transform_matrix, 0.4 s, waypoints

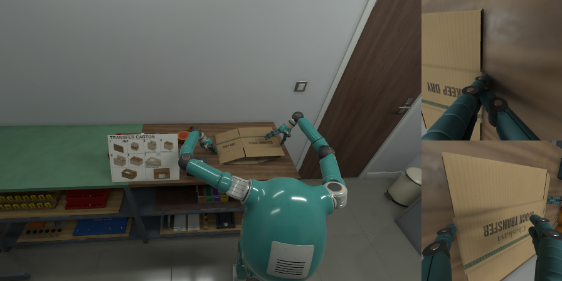R 620 -45 111, -10 47 -88, -15 86 48, 126, tips 0 -71 147, 12 74 147, -12 74 147. L 549 383 12, 11 -55 -83, -15 82 -56, 0, tips 0 -21 144, 12 -12 156, -12 -13 156. Base. Camera -613 345 1135, 75 4 -66, 9 -100 4
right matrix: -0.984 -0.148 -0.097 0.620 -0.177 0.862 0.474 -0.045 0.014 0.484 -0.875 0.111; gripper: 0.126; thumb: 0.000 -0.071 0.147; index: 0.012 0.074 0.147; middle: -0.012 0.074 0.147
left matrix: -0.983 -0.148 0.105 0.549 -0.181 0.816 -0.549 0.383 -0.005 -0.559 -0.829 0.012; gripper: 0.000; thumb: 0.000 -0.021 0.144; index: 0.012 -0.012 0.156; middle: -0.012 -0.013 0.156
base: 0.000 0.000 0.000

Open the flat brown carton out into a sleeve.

right matrix: -0.982 -0.154 -0.110 0.616 -0.189 0.840 0.508 -0.016 0.014 0.520 -0.854 0.166; gripper: 0.099; thumb: 0.000 -0.043 0.153; index: 0.012 0.073 0.147; middle: -0.012 0.073 0.147
left matrix: -0.985 -0.150 0.087 0.549 -0.173 0.822 -0.542 0.376 0.010 -0.549 -0.836 0.006; thumb: 0.000 -0.035 0.134; index: 0.012 0.007 0.150; middle: -0.012 0.003 0.152
